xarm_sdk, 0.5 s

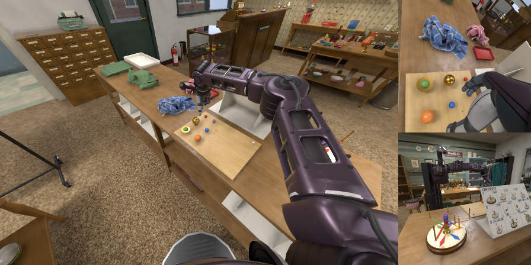R 634 -108 196, -25 6 -97, 94 -22 -26, 60, tips 13 3 104, 20 76 105, 5 75 105, -8 34 56, -18 33 50. Base. Head -10 47. Camera 133 -14 588, 67 -12 -73, -17 -98 0
arm.set_servo_cartesian([634.3, -108.1, 195.8, -164.9, 0.2, 76.8])
arm.set_gripper_position(629)
arm.move_thumb(12.7, 3.2, 104.4)
arm.move_index(19.7, 75.6, 105.4)
arm.move_middle(5.3, 75.4, 105.0)
arm.move_ring(-8.4, 33.7, 55.8)
arm.move_little(-18.0, 32.7, 50.2)
base.move(0.0, 0.0, 0.0)
head.move(-10.0, 47.0)

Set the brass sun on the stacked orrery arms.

arm.set_servo_cartesian([633.2, -108.3, 196.5, -164.9, 0.2, 76.8])
arm.set_gripper_position(630)
arm.move_thumb(12.8, 3.3, 104.4)
arm.move_index(19.8, 75.1, 105.4)
arm.move_middle(5.3, 75.1, 105.2)
arm.move_ring(-8.4, 33.7, 56.1)
arm.move_little(-17.9, 32.8, 50.7)
base.move(74.1, 36.8, -2.6)
